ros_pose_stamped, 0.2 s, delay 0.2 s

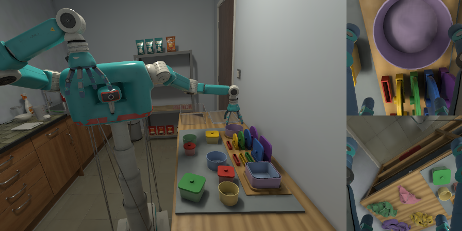R 354 0 1386, 0 0 -100, 0 100 0, 126, tips 0 -73 123, 72 0 123, 0 72 123, -72 0 123. L -78 767 995, -1 1 -100, -48 87 2, 126, tips 0 69 124, 70 0 124, 0 -70 124, -70 0 124. Base. Camera 1001 215 1485, -93 11 -34, 15 99 -9
right_pose: {position: {x: 0.3540, y: -0.0004, z: 1.3861}, orientation: {x: 0.000, y: -1.000, z: 0.001, w: 0.000}}
right_gripper: {position: 0.1261}
right_thumb: {thumb_x: 0.0000, thumb_y: -0.0726, thumb_z: 0.1232}
right_index: {index_x: 0.0724, index_y: 0.0000, index_z: 0.1233}
right_middle: {middle_x: 0.0000, middle_y: 0.0724, middle_z: 0.1233}
right_ring: {ring_x: -0.0724, ring_y: 0.0000, ring_z: 0.1233}
left_pose: {position: {x: -0.0775, y: 0.7671, z: 0.9951}, orientation: {x: 0.251, y: -0.968, z: -0.008, w: 0.004}}
left_gripper: {position: 0.1259}
left_thumb: {thumb_x: 0.0000, thumb_y: 0.0694, thumb_z: 0.1236}
left_index: {index_x: 0.0700, index_y: 0.0000, index_z: 0.1238}
left_middle: {middle_x: 0.0000, middle_y: -0.0699, middle_z: 0.1242}
left_ring: {ring_x: -0.0701, ring_y: 0.0000, ring_z: 0.1242}
base: {forward: 0.0000, left: 0.0000, turn_left: 0.000}

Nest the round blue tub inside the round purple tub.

right_pose: {position: {x: 0.3545, y: -0.0003, z: 1.3860}, orientation: {x: 0.000, y: -1.000, z: 0.000, w: 0.000}}
right_thumb: {thumb_x: 0.0000, thumb_y: -0.0725, thumb_z: 0.1232}
right_middle: {middle_x: 0.0000, middle_y: 0.0723, middle_z: 0.1233}
left_pose: {position: {x: -0.0053, y: 0.7060, z: 1.0006}, orientation: {x: 0.262, y: -0.965, z: -0.003, w: 0.001}}
left_gripper: {position: 0.1189}
left_thumb: {thumb_x: 0.0000, thumb_y: 0.0689, thumb_z: 0.1230}
left_index: {index_x: 0.0693, index_y: 0.0000, index_z: 0.1233}
left_middle: {middle_x: 0.0000, middle_y: -0.0699, middle_z: 0.1237}
left_ring: {ring_x: -0.0699, ring_y: 0.0000, ring_z: 0.1237}
